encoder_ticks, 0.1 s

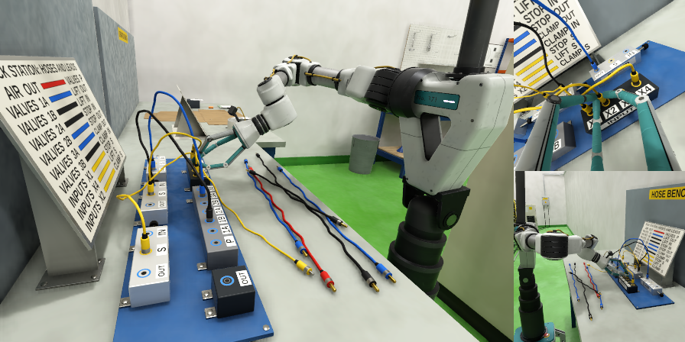R joints 115 71 -116 133 -149 66 55, 608 -286 76, 84 -9 -54, -51 -47 -72, 8, tips 0 -10 198, 13 6 200, -5 -4 196. Torso joints 274. Base. Camera 682 523 354, -29 -89 -35, -96 29 6
3356,2853,734,3562,350,2797,2669,8,0,-10,198,13,6,200,-5,-4,196,274,0,0,2048

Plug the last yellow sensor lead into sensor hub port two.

3353,2854,730,3558,356,2795,2666,15,0,10,191,-14,-8,188,14,-8,188,274,0,0,2048
